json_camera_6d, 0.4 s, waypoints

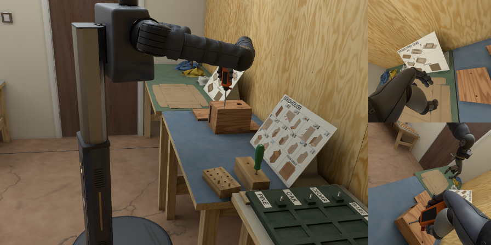R 206 -220 1614, 0 89 45, -55 -37 75, 35, tips 2 19 122, 22 66 124, 5 72 124, -13 76 121, -28 68 109. L 69 -343 1938, -11 93 36, -73 17 -66, 40, tips 15 -19 124, 24 -74 125, 7 -75 126, -10 -40 66, -22 -39 59. Base. Camera 723, 6 -92 -39
{"right": {"position": [0.206, -0.220, 1.614], "rotation": [-0.835, 0.247, -0.491, -0.550, -0.372, 0.748], "gripper": 0.035, "thumb": [0.002, 0.019, 0.122], "index": [0.022, 0.066, 0.124], "middle": [0.005, 0.072, 0.124], "ring": [-0.013, 0.076, 0.121], "little": [-0.028, 0.068, 0.109]}, "left": {"position": [0.069, -0.343, 1.938], "rotation": [0.671, 0.337, -0.660, -0.733, 0.171, -0.658], "gripper": 0.040, "thumb": [0.015, -0.019, 0.124], "index": [0.024, -0.074, 0.125], "middle": [0.007, -0.075, 0.126], "ring": [-0.010, -0.040, 0.066], "little": [-0.022, -0.039, 0.059]}, "base": [0.000, 0.000, 0.000]}

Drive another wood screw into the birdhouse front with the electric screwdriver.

{"right": {"position": [0.207, -0.202, 1.620], "rotation": [-0.838, 0.228, -0.497, -0.546, -0.369, 0.752], "gripper": 0.020, "thumb": [0.017, 0.058, 0.110], "index": [0.021, 0.051, 0.120], "middle": [0.004, 0.061, 0.122], "ring": [-0.012, 0.071, 0.120], "little": [-0.028, 0.068, 0.109]}, "left": {"position": [0.072, -0.342, 1.941], "rotation": [0.671, 0.337, -0.660, -0.733, 0.168, -0.659], "gripper": 0.040, "thumb": [0.015, -0.019, 0.124], "index": [0.024, -0.074, 0.125], "middle": [0.007, -0.075, 0.126], "ring": [-0.010, -0.041, 0.066], "little": [-0.022, -0.039, 0.059]}, "base": [0.000, 0.000, 0.000]}
